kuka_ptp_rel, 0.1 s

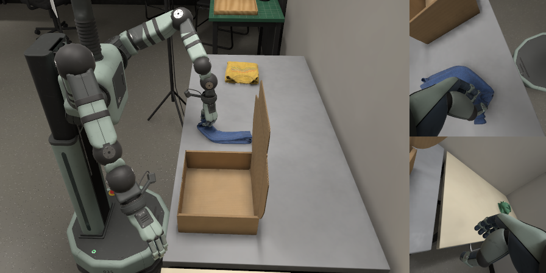R joints 166 27 -56 116 -6 2 -12, 336 -583 920, 0 1 -100, 69 -72 0, 50, tips 13 8 104, 17 70 105, 3 71 105, -11 71 102. L joints 117 14 49 101 50 -19 -62, 433 104 814, -32 47 -82, -45 69 57, 2, tips 13 -33 103, 18 -48 105, 4 -47 105, -11 -44 102. Torso joints 651. Base. Camera 488 -1108 1702, -3 78 -63, 100 4 0

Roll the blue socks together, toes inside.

L: PTP_REL {A1 -0.46, A2 -2.72, A3 -0.61, A4 -2.84, A5 1.35, A6 -2.37, A7 -0.44}
L: GRIP(0.0)
